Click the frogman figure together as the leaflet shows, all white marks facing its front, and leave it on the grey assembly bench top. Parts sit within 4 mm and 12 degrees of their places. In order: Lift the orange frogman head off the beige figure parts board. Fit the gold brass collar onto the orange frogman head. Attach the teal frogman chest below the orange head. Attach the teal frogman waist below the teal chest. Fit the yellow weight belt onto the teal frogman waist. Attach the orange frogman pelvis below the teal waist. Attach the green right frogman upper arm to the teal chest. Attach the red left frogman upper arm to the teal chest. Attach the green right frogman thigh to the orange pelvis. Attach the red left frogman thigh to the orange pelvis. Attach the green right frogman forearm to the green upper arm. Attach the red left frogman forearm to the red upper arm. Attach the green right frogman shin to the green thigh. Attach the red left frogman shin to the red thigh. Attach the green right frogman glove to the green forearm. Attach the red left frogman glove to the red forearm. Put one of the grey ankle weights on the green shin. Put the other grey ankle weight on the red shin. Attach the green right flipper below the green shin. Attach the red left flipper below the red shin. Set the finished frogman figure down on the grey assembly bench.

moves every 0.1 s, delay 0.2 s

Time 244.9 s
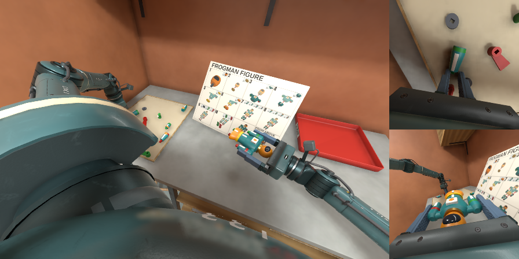C544 R543591337423493564564500577101e604575231 L410628410510599507559500420019e418543339 E547544

hold
hold
hold
hold
hold
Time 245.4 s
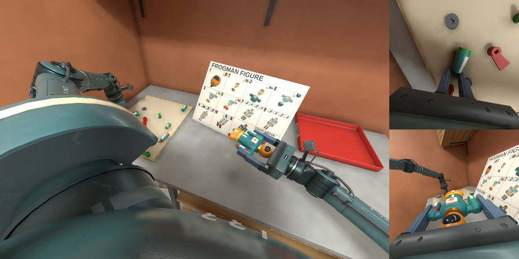C544 R543591337423493564564500577101e604575231 L411628410510599507559500420019e418543339 E547544

hold
L500500500500500500480
hold
hold
hold
hold
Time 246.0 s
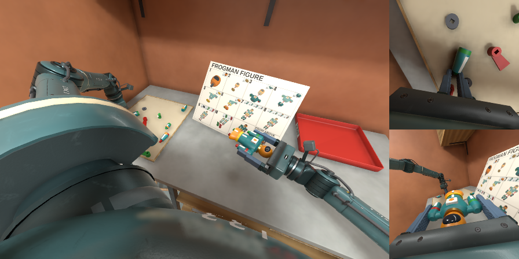C544 R543591337423493564564500577101e604575231 L411628410510599507559500420014e418543339 E547544

hold
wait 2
L500495500
L501489500
L504479498500502500500
L510471495499504500500
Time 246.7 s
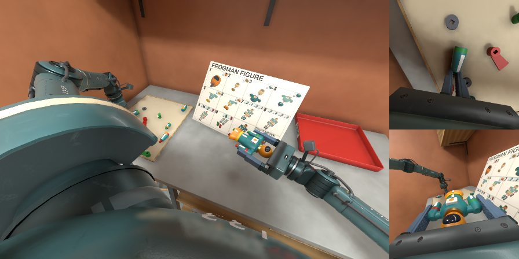C544 R543591337423493564564500577101e604575231 L411627410510599507559500420008e418543338 E547544

L524471489500508501500
L539476484501514502500
Re500499500 L549481480501518503500e485499484
L555483477500520503500
L556484476500520502500
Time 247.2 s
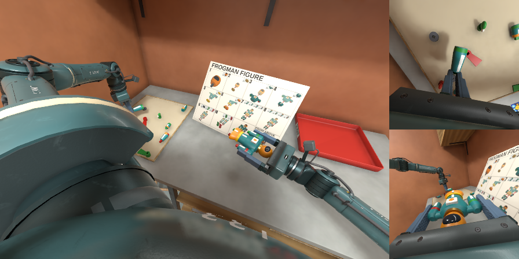C544 R543591337423493564564500577101e604575231 L420615406509599507549502413008e409539331 E547544

L557485475500520502500
L557485476500520502500
L558484476500521502500
L557484476500521502500
L557484477499521502500
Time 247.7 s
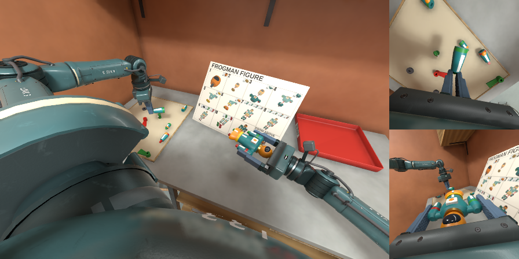C544 R543591337423493564564500577101e604575231 L453605393505600506511505401008e407538329 E547544

L557484477499521502500
L556485477500520502500
L557484476500520502500
L557484476499520502500
Re500500501 L556484477499520502500e539496524
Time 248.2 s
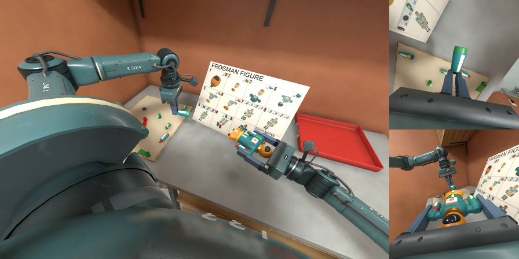C544 R543591337423493564564500577101e604575231 L480598382503600504476505403008e417539338 E547544

L555485477499520502500
L551487478500518502500
L546492478500515501500
L535499479499510501500
L523505481499505500500
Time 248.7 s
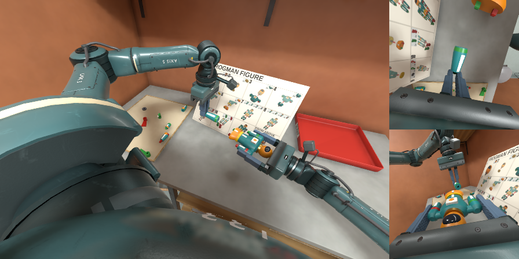C544 R543591337423493564564500577101e604574231 L513589368500600503441502420008e438537350 E547544

L512507487
L506504493
L502502497500500500500
hold
hold
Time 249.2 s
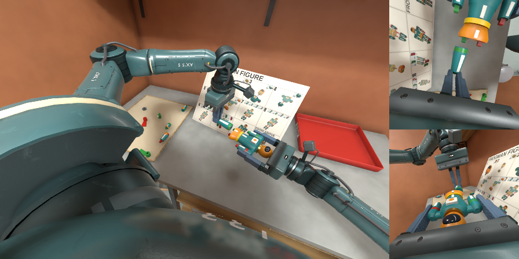C544 R543591337423493564564500577101e604574231 L522591361500600502435501424008e448538353 E547544

hold
L500500500
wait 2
L501500499
L502500498500501501500
L502500497
L502500498
L503500497
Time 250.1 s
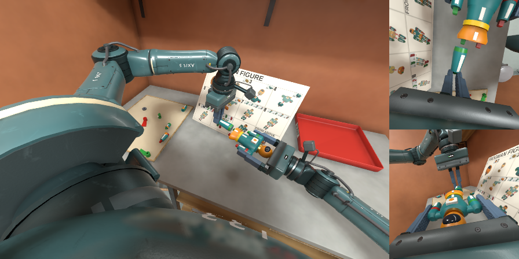C544 R543591337423493564564500577101e604574231 L523591361499600502435501424008e448538354 E547544

L504500497
L505500496
L505500496
L504500496500500500500
hold
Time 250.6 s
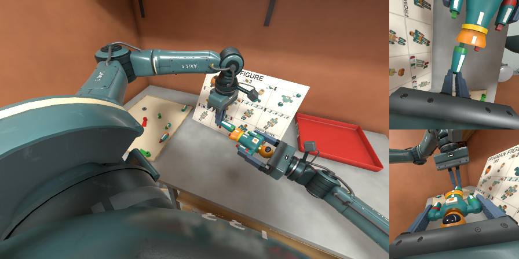C544 R543592337424494564564500577101e604574231 L524592359498600503435501424008e450538354 E547544

hold
hold
hold
R498499502 L503500498499500499500
R495499504 L506500495
R491498506500499500500 L508500492498500498500
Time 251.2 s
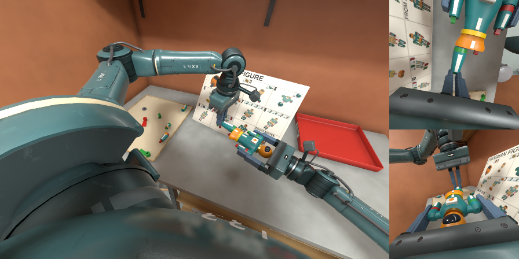C544 R543591337423493564564500577101e604574231 L525592359498600502435501424006e451538354 E547544

R487498508501498500500 L510501490497501497500e503496500
R484497509 L511500489497501496500e504498501
R483495509501497501500 L512499488496502495500e503501501
R484496509 L511500487e503502500
R484496508 L511500488496502496500e503501501
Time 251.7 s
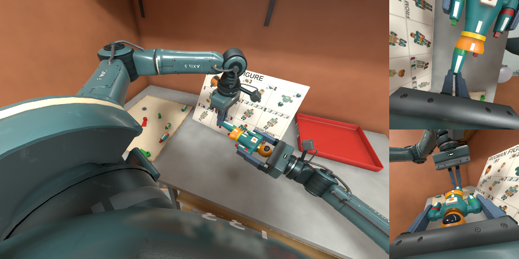C544 R543592338423494564564500577101e603575232 L526592359498600503436501423007e452537354 E547544

R487496505500500500500 L508499489497502497500e503500500
R491495502 L506498492498502498500
R494497499500501500500 L502500495
R498498498 L499500498499501500500
R499499499 L498500500
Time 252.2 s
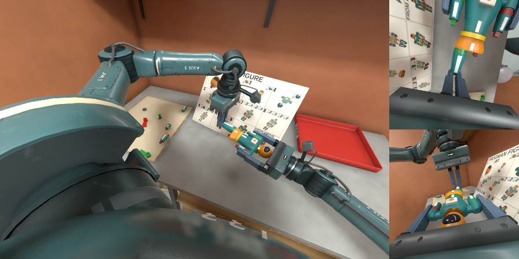C544 R543593338423493564564500577101e603575232 L526593359498600503436501423006e452538354 E547544

R501499499 L498500502
L498500502
hold
hold
L498500502501500500519
hold
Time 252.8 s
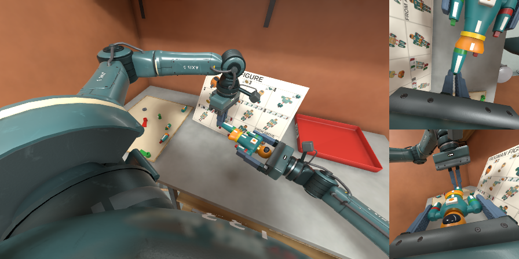C544 R542592338424494564564500577101e603575231 L525592358499600502435501424006e451538354 E547544

L499500501500500501500
R500500500
hold
hold
L499499500
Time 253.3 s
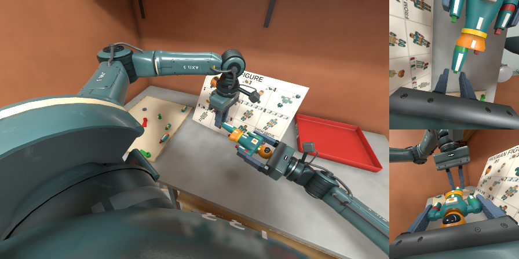C544 R543592337423493564564500577101e603575231 L525593359498600502435500424025e451538354 E547544

L498496501
L494491504
L488485507500498499500
L477487509500493499500
L463494509501486499500
L451504509501478499500
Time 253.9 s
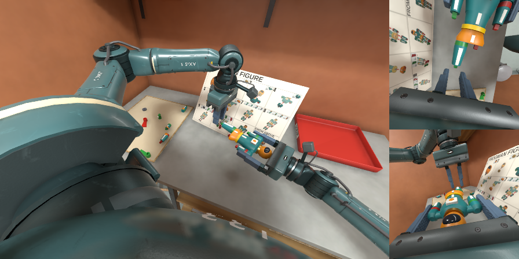C544 R543592337423493564564500577101e603575231 L522589360498600503436501423025e448537354 E547544

L444510508501474499500
L440513508502471498500
L438514508502470498500
L438514508501470498500e451504462
L439514508501471498500e457505461
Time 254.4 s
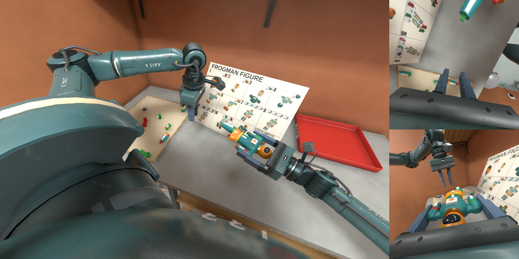C544 R543592337423494564564500577101e603575231 L497591365500600504470504405025e424538343 E547544

Re500502500 L439514508501471498500e462505458
L438514508501471498500
L438515508501471497500
L439515507501471498500
L438514508501470497500e483502463
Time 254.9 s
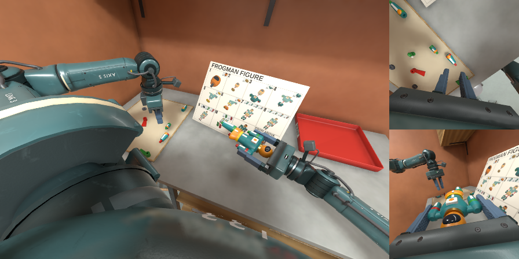C544 R543591337423493564564500577101e604575231 L463597369501600507525506403025e402539321 E547544

L439514508501471497500e487504469
L439514508501471497500e490505473
L439514508501471497500e492502477
Re501498501 L442514508500472497500e495504483
L445515507500473497500e497506489
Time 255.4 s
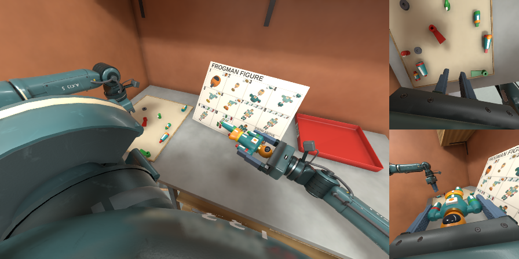C544 R543591337423494564564500577101e604575231 L430605373503600509572504431025e393540303 E547544

L455518506501478497500
L470522503501486499500
L485520502500493500500
L495515502
L499508501
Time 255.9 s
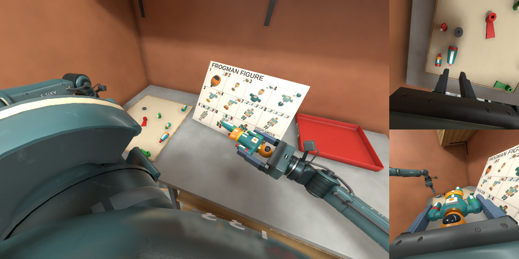C544 R543591337423494564564500577101e604574231 L404614376504599511594500467025e391542297 E547544

hold
hold
hold
hold
hold
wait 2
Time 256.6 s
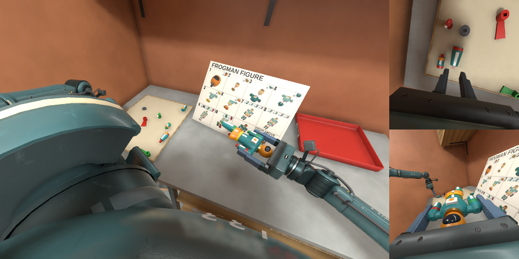C544 R543591337423494564564500577101e604574231 L403618376504599511595500468025e392543299 E547544

L500503500
L499506501
L499511502
L499515501501500500500e501507502
L499517501
L499515500
L500511500
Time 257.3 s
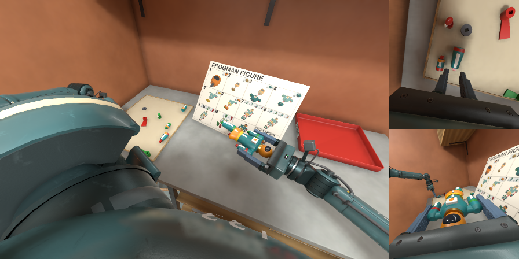C544 R543591337423494564564500577101e604574231 L403623377504599512595500468025e392544300 E547544

L500507500
L500503500
L500501500
hold
hold
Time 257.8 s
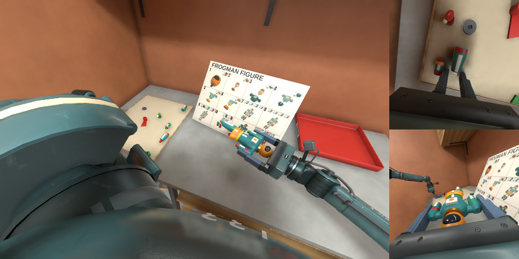C544 R543591337423494564564500577101e604574231 L402628377504599512595500468025e393545301 E547544

L500500500500500500474
hold
hold
hold
hold
hold
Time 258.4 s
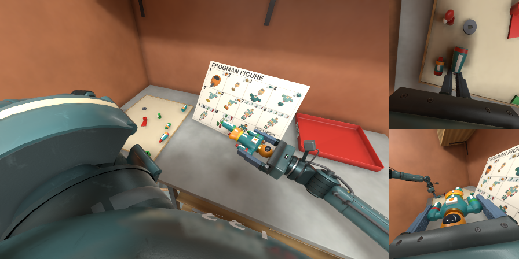C544 R543591337423494564564500577101e604574231 L402628377504599512595500468009e393545301 E547544

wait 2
L500495500
L501488500500501500500
L505478498500503500500
L513470497500506500500e497494492
L529470494499515502500e498493494
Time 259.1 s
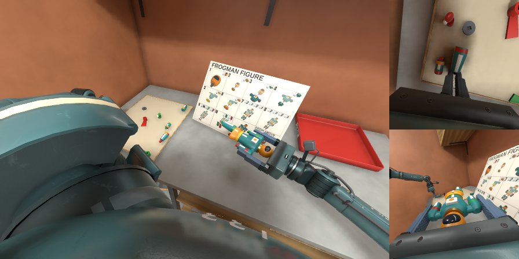C544 R543591337423494564564500577101e604574231 L403626377504599512595500468006e392545301 E547544

L544475492499523503500e500493501
L556479490499529504500e502492508
L561482489499532504500e504495514
L563482488499533504500e507495521
L562483488499533503500e509495525
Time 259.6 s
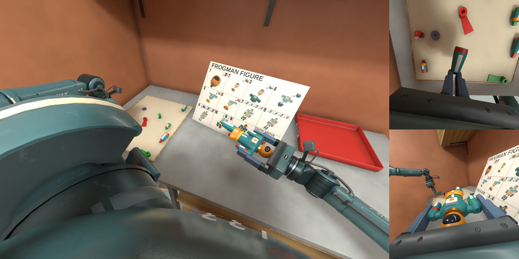C544 R543591337423493564564500577101e604574231 L420612374503599510580504440006e392541300 E547544

L563483488499533503500e513497531
L564483488498533503500e516499535
L564482488498533503500e522501540
L562482489499533502500
L563482489498533502500
